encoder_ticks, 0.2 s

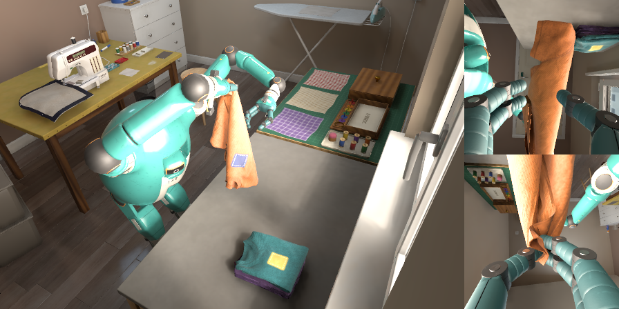R joints 157 68 -88 84 -8 65 46, 408 22 569, -15 89 -42, -99 -16 1, 0, tips 0 -6 146, 12 4 148, -12 5 147. L joints 68 117 -49 114 3 66 -7, 392 238 283, 0 -94 -34, 100 -1 1, 38, tips 0 28 146, 12 -27 147, -12 -27 147. Torso joints 391. Base. Camera 930 -800 1066, -42 66 -62, 86 50 -5
3835,2826,1048,3005,1957,2790,2571,0,0,-6,146,12,4,148,-12,5,147,2823,3382,1495,3347,2083,2797,1974,38,0,28,146,12,-27,147,-12,-27,147,391,0,0,2048

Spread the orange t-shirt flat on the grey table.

3833,2828,1048,3004,1958,2792,2569,0,0,18,132,12,-17,136,-12,-14,137,2824,3380,1497,3347,2080,2795,1978,38,0,28,146,12,-27,147,-12,-27,147,391,-2,20,2047
